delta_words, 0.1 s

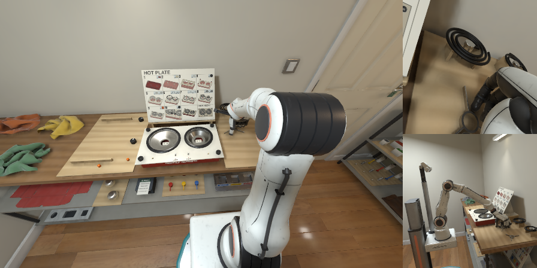R 213 616 653, 1 100 1, 45 -1 90, 26, tips 23 33 154, 24 99 156, 9 62 105, -14 57 94, -30 55 85. Base. Head -5 45. Camera 622, 0 71 71, 100 0 0

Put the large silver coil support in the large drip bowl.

R left 1 down 2 near 1 tipaway 0 close 3t501504500i500498501m500500500r500500500l500500500 B500500500 E500499
